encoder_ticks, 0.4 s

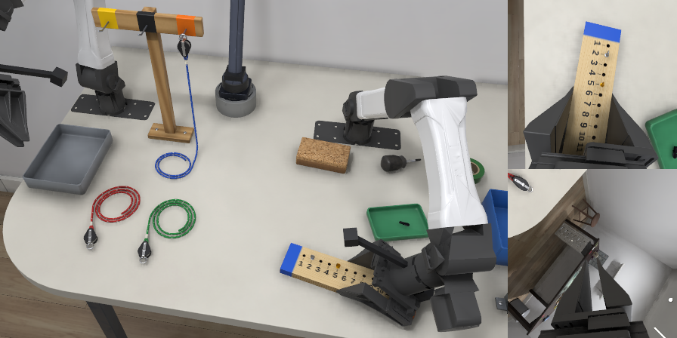R joints -12 -13 111 26 50 28, 427 -252 250, 76 49 -42, -6 71 70, 16. L joints -16 47 75 75 62 57, 447 292 14, -12 -52 -84, -98 22 0, 60. Camera 895 204 767, -66 -12 -74, -17 99 0
1908,1897,3313,2340,2617,2367,16,1869,2584,2901,2898,2753,2699,60

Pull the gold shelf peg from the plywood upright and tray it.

1942,1956,3196,2402,2584,2209,16,1883,2518,2924,2903,2753,2739,50
